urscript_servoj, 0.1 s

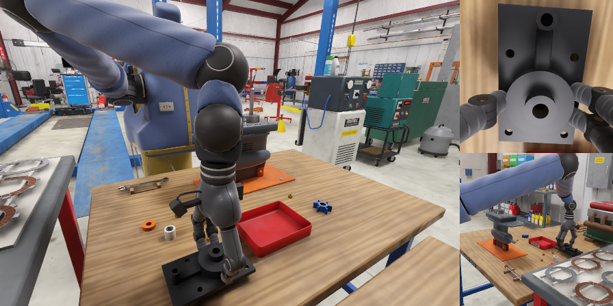R joints 115 20 -128 79 -66 28 -32, 916 -162 46, -1 -1 -100, -100 2 1, 64, tips 0 -42 176, 15 45 178, -15 45 178. Torso joints 443. Camera 1212 -310 384, -81 48 -33, 50 87 2
servoj([2.0056, 0.3425, -2.2357, 1.3736, -1.1585, 0.4971, -0.5557])
rq_move(147)
set_thumb([0.000, -0.042, 0.176])
set_index([0.015, 0.045, 0.178])
set_middle([-0.015, 0.045, 0.178])
set_torso([0.443])

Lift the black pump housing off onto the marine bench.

servoj([1.9903, 0.3436, -2.2361, 1.3767, -1.1453, 0.4803, -0.5483])
rq_move(172)
set_thumb([0.000, -0.021, 0.171])
set_index([0.015, 0.028, 0.175])
set_middle([-0.015, 0.031, 0.175])
